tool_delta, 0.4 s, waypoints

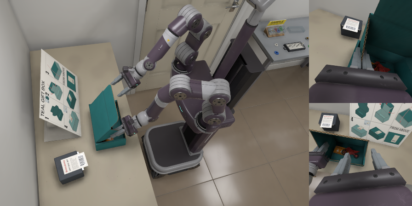R -51 1025 716, -67 69 -27, -53 -19 83, 62. L -56 1144 514, -83 43 -34, -41 -7 91, 6. Base. Camera 1270, 12 84 53, 99 -14 0

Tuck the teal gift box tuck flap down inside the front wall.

R586481479530501459500 L500500501500501500494 B500500500
